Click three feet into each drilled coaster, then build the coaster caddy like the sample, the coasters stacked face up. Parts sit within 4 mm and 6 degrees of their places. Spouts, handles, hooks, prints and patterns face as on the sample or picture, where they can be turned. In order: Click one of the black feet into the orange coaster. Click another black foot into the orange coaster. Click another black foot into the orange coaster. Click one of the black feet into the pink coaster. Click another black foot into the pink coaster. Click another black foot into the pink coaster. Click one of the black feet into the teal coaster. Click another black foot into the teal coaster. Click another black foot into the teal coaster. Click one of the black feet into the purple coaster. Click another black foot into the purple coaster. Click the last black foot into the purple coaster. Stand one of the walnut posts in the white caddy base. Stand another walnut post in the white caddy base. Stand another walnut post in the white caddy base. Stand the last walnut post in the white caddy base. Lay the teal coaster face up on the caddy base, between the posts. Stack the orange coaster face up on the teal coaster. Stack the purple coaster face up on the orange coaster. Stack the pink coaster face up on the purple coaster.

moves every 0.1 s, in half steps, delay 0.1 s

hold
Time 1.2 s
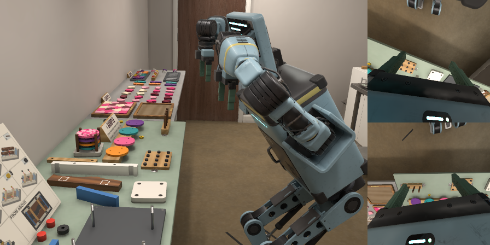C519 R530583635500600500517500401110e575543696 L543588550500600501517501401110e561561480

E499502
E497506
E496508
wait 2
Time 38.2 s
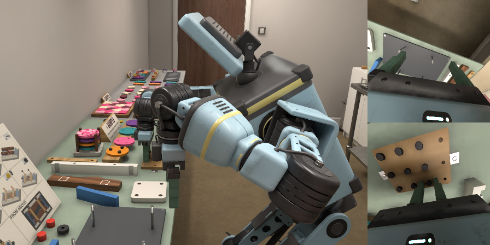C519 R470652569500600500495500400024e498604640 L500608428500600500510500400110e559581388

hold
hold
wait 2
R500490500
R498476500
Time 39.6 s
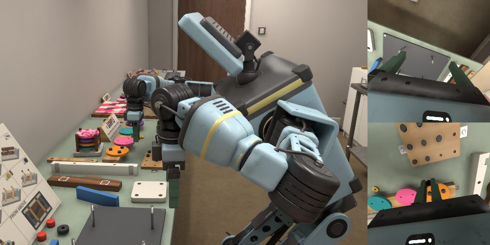C519 R455636585501600499495499400012e501596646 L500608428500600500510500400110e559581388

R434500571
R436502570
R443506561
R455508549
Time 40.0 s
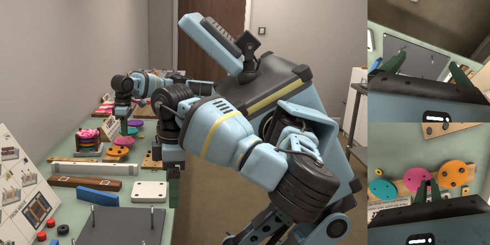C519 R441636600500600499495499400012e501595647 L500608428500600500510500400110e559581388

R471512533
R483516519
R491514507
R496510501
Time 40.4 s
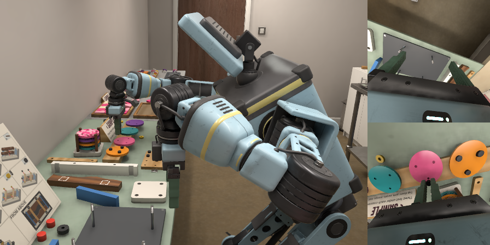C519 R435639607500600500495500400012e500596646 L500608428500600500510500400110e559581388

R500504498
hold
hold
hold
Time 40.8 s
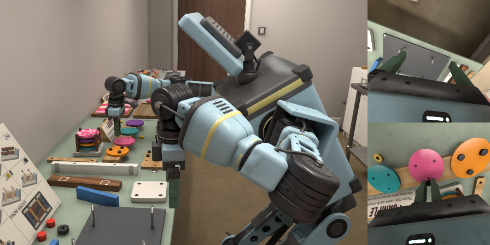C519 R435640607500600500495500400012e500596646 L500608428500600500510500400110e559581388

hold
R502510500
R502518500
R502520500
R500516500
R500514500
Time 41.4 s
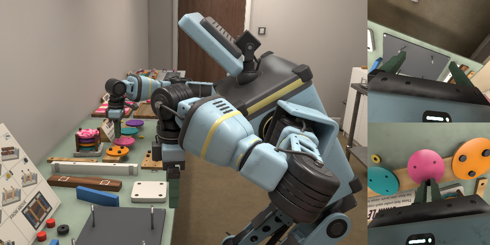C519 R436643606500600500495500400012e501598646 L500608428500600500510500400110e559581388

R500512500
R500514500
R500516502
R500520502
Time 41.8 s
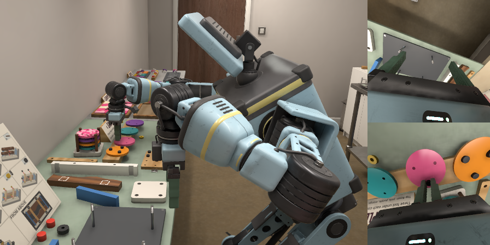C519 R435645606500600499495499400012e501599646 L500608428500600500510500400110e559581388

R500526502
R500530502
L496500501
R500520500
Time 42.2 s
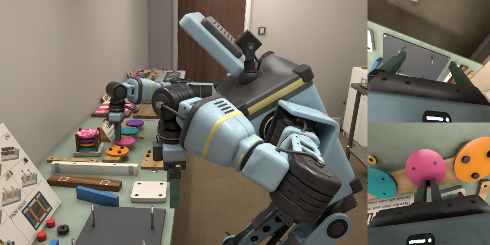C519 R435646606499600499495499400012e501599646 L500608428500600500510500400110e559581388

R500510500e500496500
R500502500
R500498500
hold
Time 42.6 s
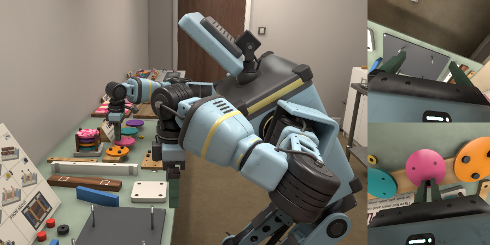C519 R435646606500600500495500400012e501598646 L499608428500600500510500400110e559581388

hold
R500498500
hold
R500496500
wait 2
